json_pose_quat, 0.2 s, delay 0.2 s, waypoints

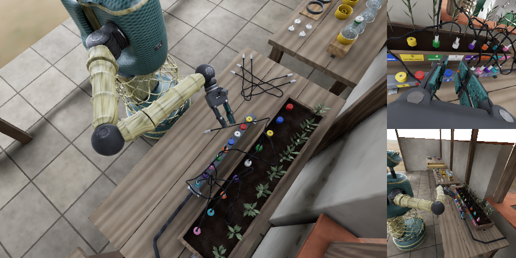R 746 -178 154, 78 -38 -49, -43 -90 1, 26. Camera 931 -605 1100, -28 30 -91, 81 59 -5
{"arm": {"position": [0.746, -0.178, 0.154], "rotation": [0.113, 0.844, -0.188, 0.490], "gripper": 0.026}}

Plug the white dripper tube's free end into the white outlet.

{"arm": {"position": [0.717, -0.179, 0.154], "rotation": [0.020, 0.958, -0.056, 0.280], "gripper": 0.025}}
